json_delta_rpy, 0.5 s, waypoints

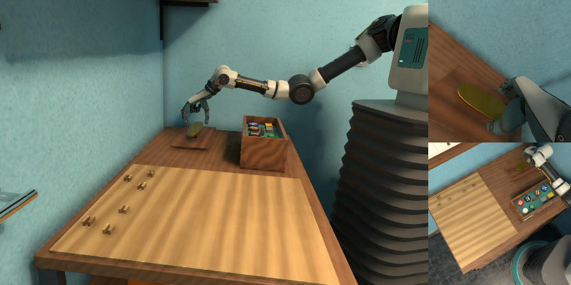R 618 -468 82, -1 0 -100, 94 -33 -1, 72, tips 15 3 124, 23 90 126, 6 91 125, -10 40 66, -21 39 59. Base. Camera 831 718 395, -23 -92 -32, -97 23 5

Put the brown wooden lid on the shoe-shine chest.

{"arm": {"position": {"x": 0.7, "y": -0.7, "z": -30.1}, "rotation": {"roll": -0.3, "pitch": -0.2, "yaw": -0.5}, "thumb": {"thumb_x": 0.1, "thumb_y": 0.1, "thumb_z": 0.0}, "index": {"index_x": 0.0, "index_y": 0.2, "index_z": 0.0}, "middle": {"middle_x": -0.1, "middle_y": 0.0, "middle_z": 0.7}, "ring": {"ring_x": -0.1, "ring_y": 0.0, "ring_z": 0.1}, "little": {"little_x": 0.3, "little_y": 0.0, "little_z": 0.0}}, "base": {"forward": 0.0, "left": -0.1, "turn_left": 0.0}}
